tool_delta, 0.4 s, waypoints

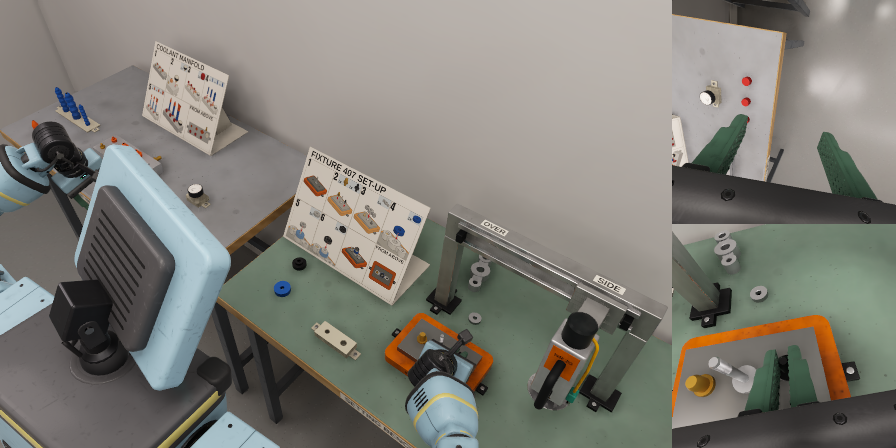R 260 1160 702, 47 65 59, 79 -1 -62, 10. L -609 896 1004, 9 96 25, -69 24 -68, 72. Base. Camera 1248, -2 71 70, 100 3 0

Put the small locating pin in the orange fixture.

R493500506500500500490 L500500500 B500500500
